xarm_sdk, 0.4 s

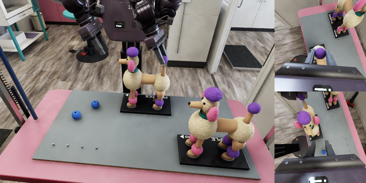R 469 -49 357, 8 46 -88, 98 -17 0, 32. L 437 209 307, 16 44 -88, 94 -35 0, 34. Base. Camera 1154 152 703, -77 -7 -63, -9 100 0
right.set_servo_cartesian([469.3, -49.5, 356.9, 179.8, -28.0, 80.0])
right.set_gripper_position(244)
left.set_servo_cartesian([437.0, 208.6, 306.7, -180.0, -28.1, 69.5])
left.set_gripper_position(266)
base.move(0.0, 0.0, 0.0)

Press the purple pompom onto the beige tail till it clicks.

right.set_servo_cartesian([469.7, -49.5, 356.6, 179.9, -28.0, 80.0])
left.set_servo_cartesian([433.7, 213.8, 297.0, -179.9, -28.2, 69.5])
left.set_gripper_position(159)
base.move(0.1, -0.1, 0.0)
